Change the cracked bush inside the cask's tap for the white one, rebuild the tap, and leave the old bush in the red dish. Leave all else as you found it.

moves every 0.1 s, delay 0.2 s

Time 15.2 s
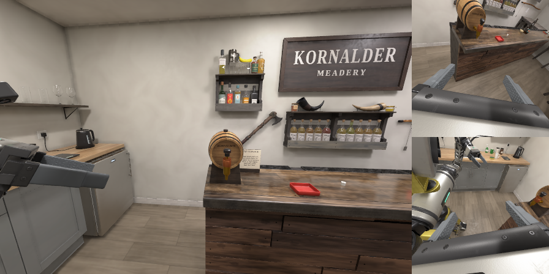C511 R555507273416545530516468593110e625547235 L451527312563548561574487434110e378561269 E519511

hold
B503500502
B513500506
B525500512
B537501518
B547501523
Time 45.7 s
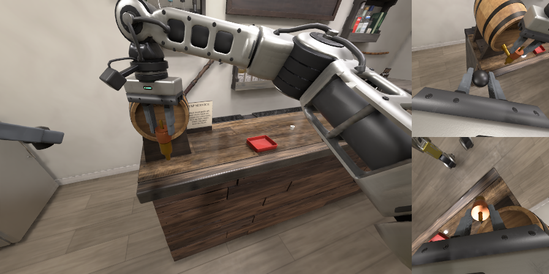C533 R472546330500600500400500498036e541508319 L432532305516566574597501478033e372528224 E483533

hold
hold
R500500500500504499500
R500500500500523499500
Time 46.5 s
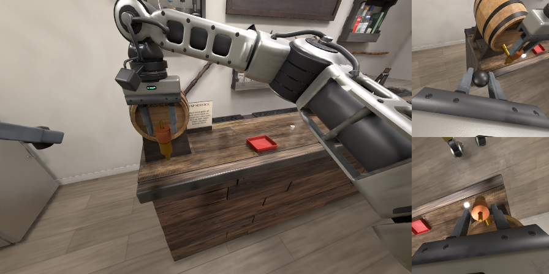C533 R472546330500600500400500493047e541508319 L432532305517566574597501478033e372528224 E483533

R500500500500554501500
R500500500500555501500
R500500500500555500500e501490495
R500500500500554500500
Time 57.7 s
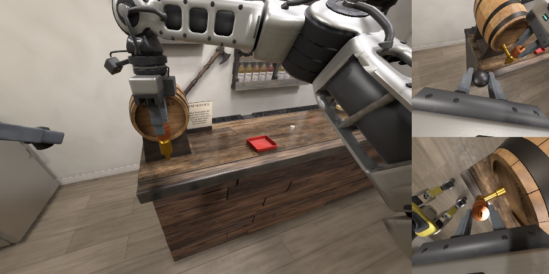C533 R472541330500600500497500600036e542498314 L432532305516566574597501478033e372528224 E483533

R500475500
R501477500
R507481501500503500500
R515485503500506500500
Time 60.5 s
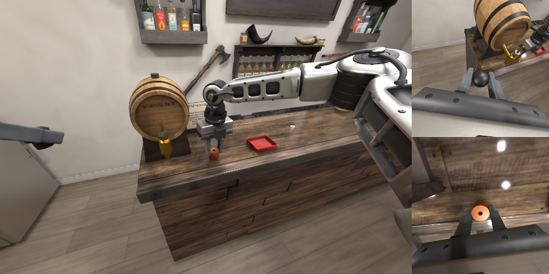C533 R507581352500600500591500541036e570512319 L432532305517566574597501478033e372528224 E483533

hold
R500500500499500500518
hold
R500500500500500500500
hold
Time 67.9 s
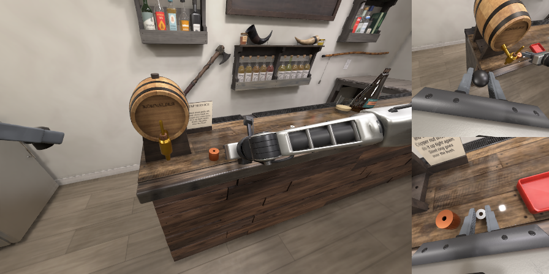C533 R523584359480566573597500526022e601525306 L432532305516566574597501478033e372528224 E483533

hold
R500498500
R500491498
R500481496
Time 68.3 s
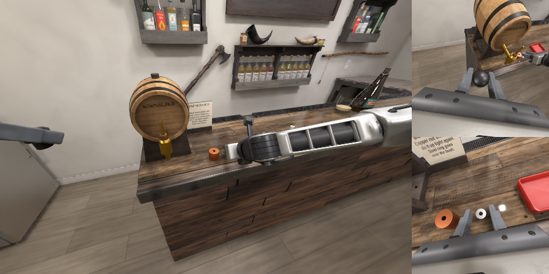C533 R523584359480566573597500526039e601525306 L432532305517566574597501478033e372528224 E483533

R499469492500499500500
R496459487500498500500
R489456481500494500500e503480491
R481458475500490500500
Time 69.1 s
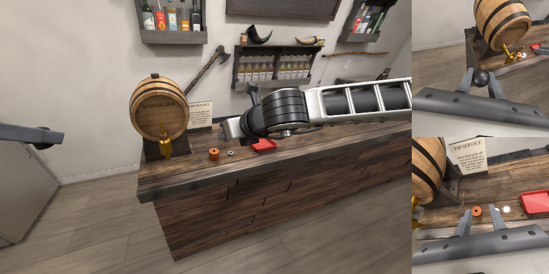C533 R513554344468565569591500542039e603512301 L432532305516566574597501478033e372528224 E483533

R463470473500487500500e479473504
R457476475500488500500
R452484478500488500500
R451491482499488500500
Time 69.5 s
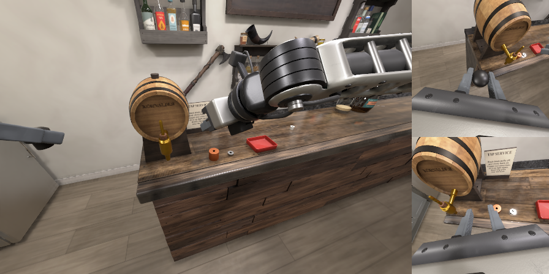C533 R497540332456565562581500559034e593501303 L432532305516566574597501478033e372528224 E483533

R456498488499490500500e465487512
R464504495500493501500e470492510
R474511504500496501500
R482516511
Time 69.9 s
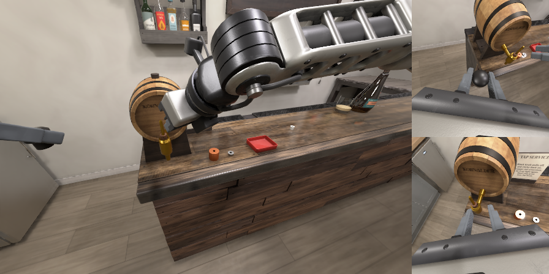C533 R480539326448566554572500569034e581496307 L432532305516566574597501478033e372528224 E483533

R487516512
R490512509
R494508505
R498505503
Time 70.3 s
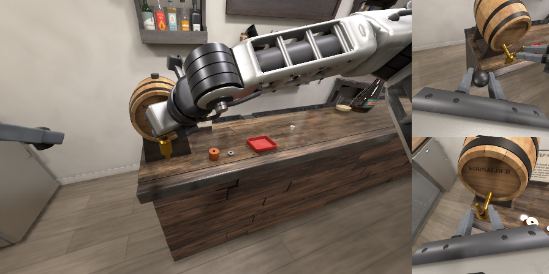C533 R472545330447566553571500571034e572498312 L432533305516566574597501478033e372528224 E483533

R499503502
hold
hold
hold
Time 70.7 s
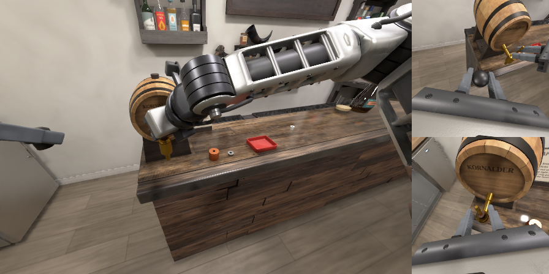C533 R471547331447566553571500571034e570499313 L432533305517566574597501478033e372529224 E483533

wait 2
R500499499501499500500
R501499499501499500466
hold
R500500500
hold
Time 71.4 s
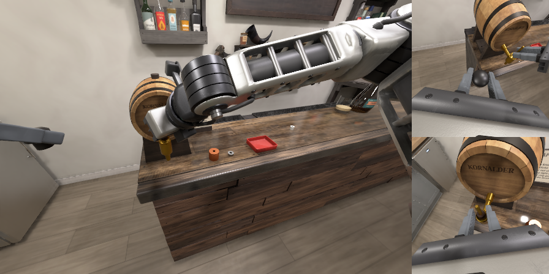C533 R471547331446565553570500571017e571499313 L432533305517566574597501478033e372529224 E483533

R500499500
R500492500
R500484500
R500479500e502490493
R500477500e502489492
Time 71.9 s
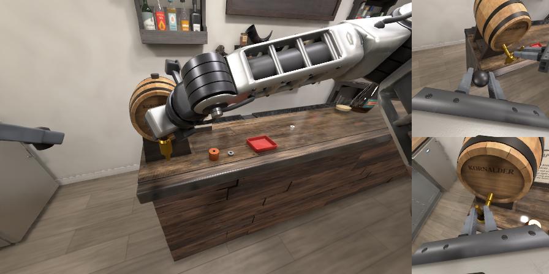C533 R471545331446565553570500571016e571499313 L432533305516566574597501478033e372529224 E483533

R500476500e502490493
R501476500
R507479501500501500500
R515483504500503500500
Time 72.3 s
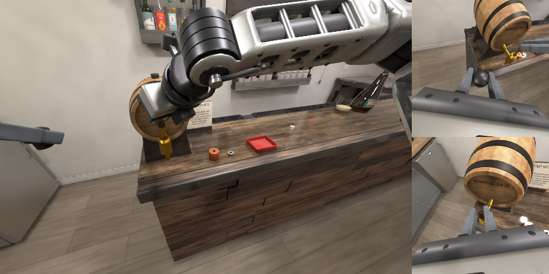C533 R471534331446565553570500571016e572494309 L432532305517565574597501478033e372528224 E483533

R530491507500507500500
R543498509500509500500
R550503513500511500500e538511486
R552506516500512500500e537513485
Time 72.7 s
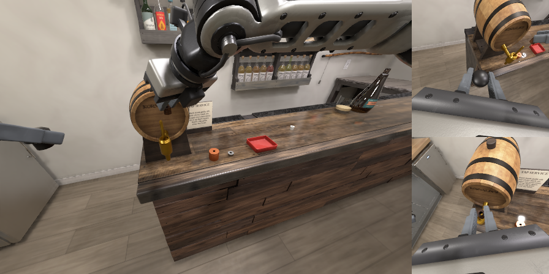C533 R481528333450565557575500566016e583495306 L432533305517566574597501478033e372529224 E483533

R550511519500512499500e534518487
R548516522500512499500e531521488
R545519525500512500500e527523490
R544521526500512500500e524523490
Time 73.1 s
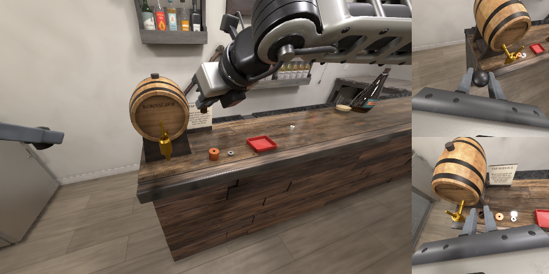C533 R503531341460565565585500552016e598502300 L432532305517566574597501478033e372529224 E483533

R542524527499512499500
R541525527500511500500
R542524528500511500500
R542524527500512500500
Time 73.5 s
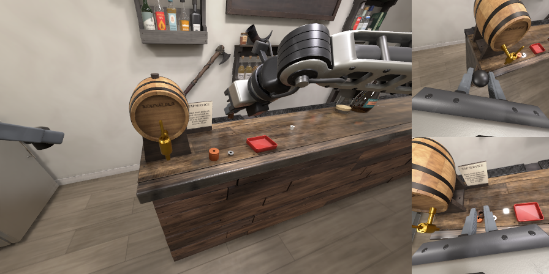C533 R520540351471566570592500538016e606510297 L432532305517566574597501478033e372528224 E483533

R541524527500512500500
R541525526500512500500e509513491
R540529524500512499500
R536533520501512500500
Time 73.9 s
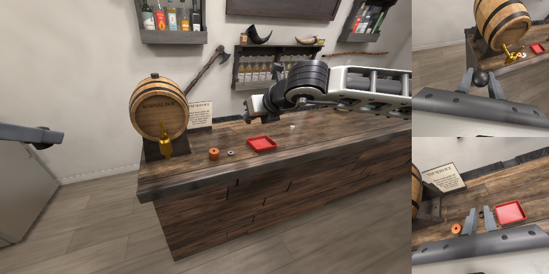C533 R538551363483565574598500522016e612520292 L432532305517566574597501478033e372528224 E483533

R528537514500511500500
R520536508500509500500
R513529504500507500500
R508519502500504500500
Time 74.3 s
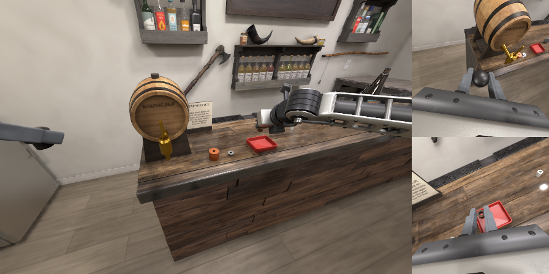C533 R553565372497566575600500504016e615526290 L432532305516566574597501478033e372528224 E483533

R504511501500503500500
R502506500
R501503500
hold
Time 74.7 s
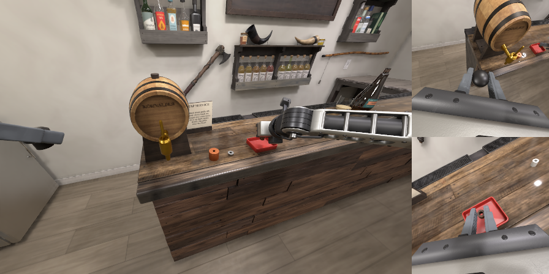C533 R557575373503565576600500496016e615528291 L432532305516566574597501478033e372528224 E483533

hold
hold
R500505500
R500510500
R500513500
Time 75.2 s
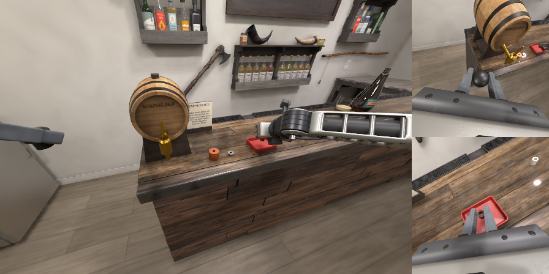C533 R558575373503566575600500496016e615528291 L432532305517566574597501478033e372528224 E483533

R500512500
R500509500
R500505500
R500502500
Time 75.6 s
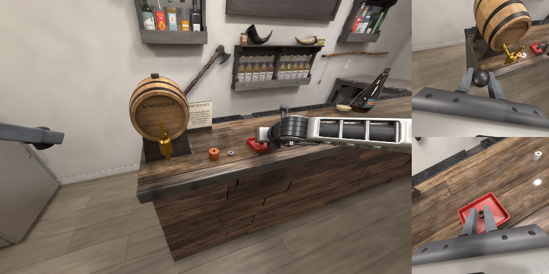C533 R558580373503566575600500496016e614529292 L432532305516566574597501478033e372528224 E483533

hold
hold
R500500500500500500512
hold
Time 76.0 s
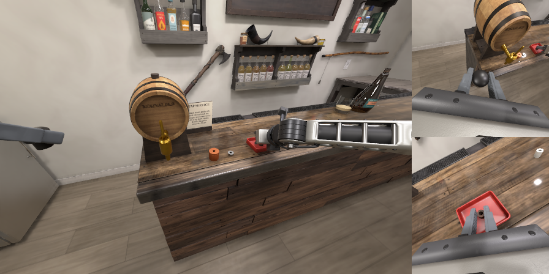C533 R558582373503565576600500496016e614529292 L432532305517566574597501478033e372528224 E483533

hold
hold
R499499500
R499492498
R501483497500500500507
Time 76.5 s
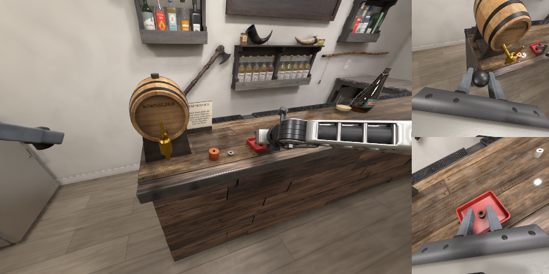C533 R558582373503566576600500496028e614529292 L432532305517566574597501478033e372528224 E483533

R506472498500501500500
R512466502501502500500
R525475513501504499500
R537489524501506499500
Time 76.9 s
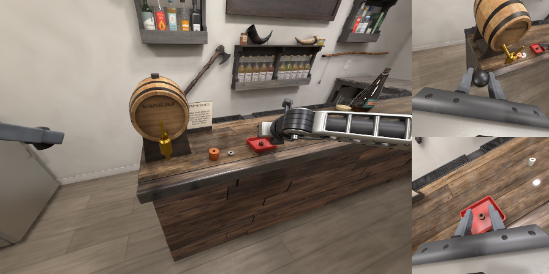C533 R559572372503565576600500495035e615529290 L432532305517566574597501478033e372528224 E483533

R543497530502507500500
R544499530502508500500
R543499529502508499500e498496502
R543498529502507499500
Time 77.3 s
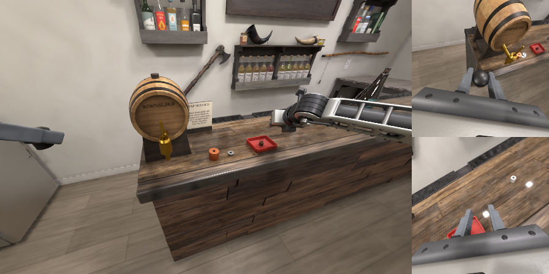C533 R575568383511564576599500486035e617529287 L432532305517566574597501478033e372528224 E483533

R543499530502507500500
R542503528502507500500
R537509522502507499500
R531515516502506499500
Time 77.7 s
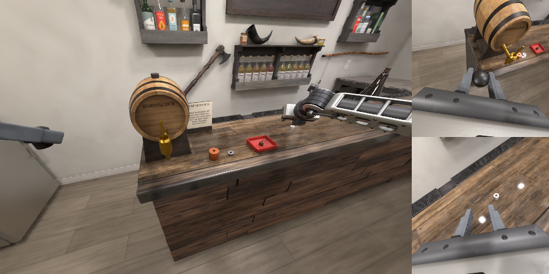C533 R594567396520562576597500475035e616528289 L432532305516566574597501478033e372528224 E483533

R521516510502504499500
R512514504501503500500
R506509501
R503505501500501500500
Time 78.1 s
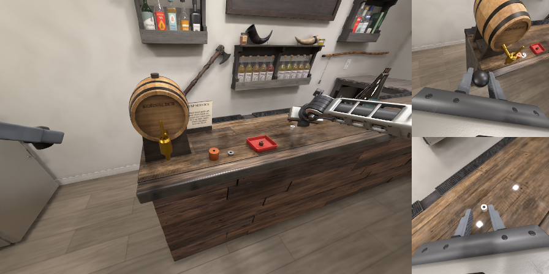C533 R606573402526560576595500468035e614529292 L432532305516566574597501478033e372528224 E483533

hold
hold
hold
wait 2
R502506505
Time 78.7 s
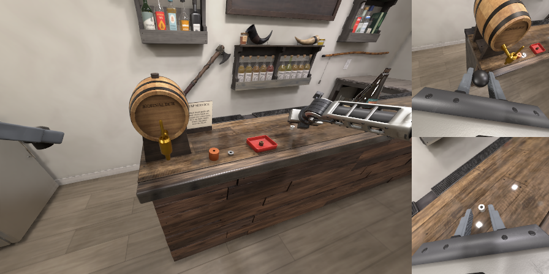C533 R607575403527560575594500466035e613529293 L432532305517566574597501478033e372528224 E483533

R504511510
R505514513e491499511
R505513512e490498513
R504511510
R503508508
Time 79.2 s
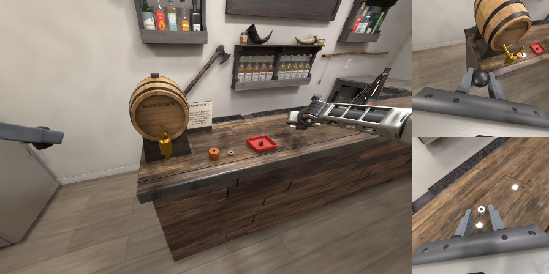C533 R609579406527560575594500466035e611529297 L432532305516566574597501478033e372528224 E483533

R501504504
hold
R500500500
R501500500500500500464
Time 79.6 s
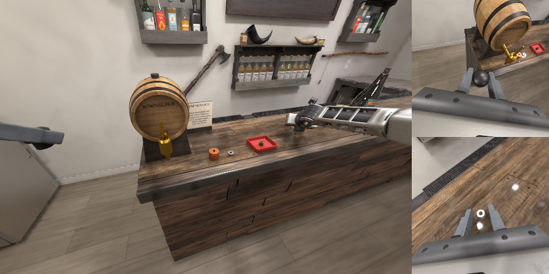C533 R610583410527560575594500466035e608530300 L432532305517566574597501478033e372528224 E483533

R500500500
hold
hold
hold
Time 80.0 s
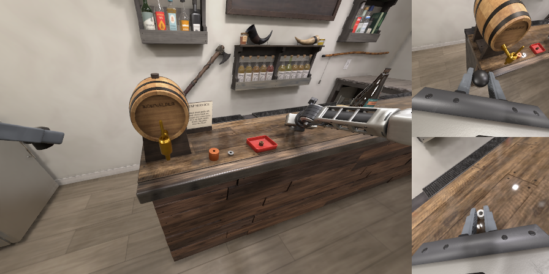C533 R610583410527560575594500466016e608530300 L432532305517566574597501478033e372528224 E483533

hold
R499491500
R497482498500499500500
R487476493500496500500
R476474487500494500500
R467472482500492500500
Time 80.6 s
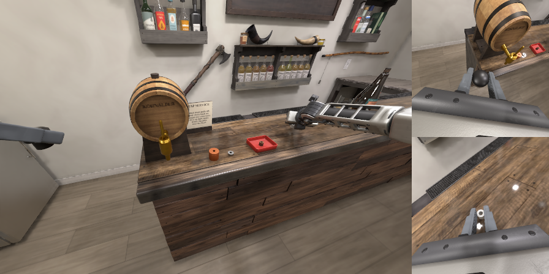C533 R609578409526560576595500468016e610528298 L432532305517566574597501478033e372528224 E483533

R462472479500490500500
R459475476500489500500
R457478474500489500500
R456480473500489500500
